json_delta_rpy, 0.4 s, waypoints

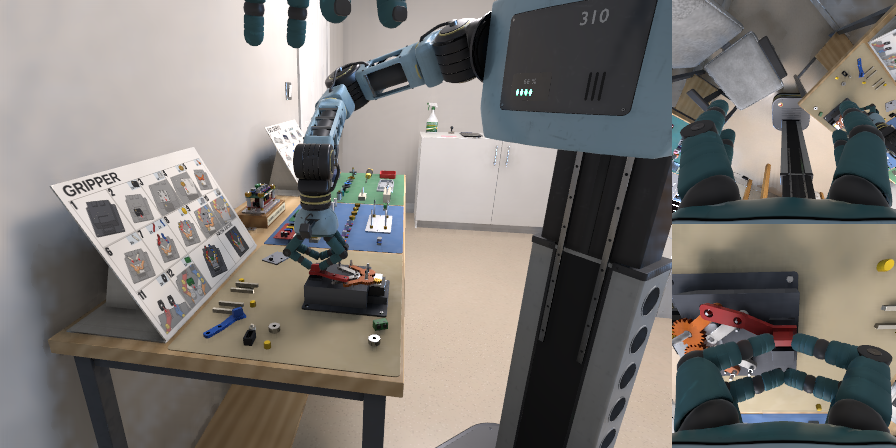R 372 -286 54, -2 0 -100, 76 -65 -1, 12, tips 19 -15 109, 19 14 109, -19 6 104, -19 -7 104. L 563 87 448, 0 0 -100, 0 -100 0, 112, tips 19 66 131, 19 -66 131, -19 -66 131, -19 66 131. Base. Camera 695 350 401, -47 -82 -33, -87 50 0

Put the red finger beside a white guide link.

{"right": {"position": {"x": 0.0, "y": 0.3, "z": -4.2}, "rotation": {"roll": 0.1, "pitch": -0.8, "yaw": 0.0}, "grip": 0.00, "thumb": {"thumb_x": 0.0, "thumb_y": 6.8, "thumb_z": -4.4}, "index": {"index_x": 0.0, "index_y": -10.6, "index_z": -6.9}, "middle": {"middle_x": 0.0, "middle_y": -1.8, "middle_z": -1.1}, "ring": {"ring_x": 0.0, "ring_y": 1.8, "ring_z": -1.4}}, "left": {"position": {"x": -0.2, "y": -0.1, "z": 0.0}, "rotation": {"roll": -0.1, "pitch": -0.1, "yaw": 0.0}}, "base": {"forward": 0.1, "left": 0.0, "turn_left": 0.0}}
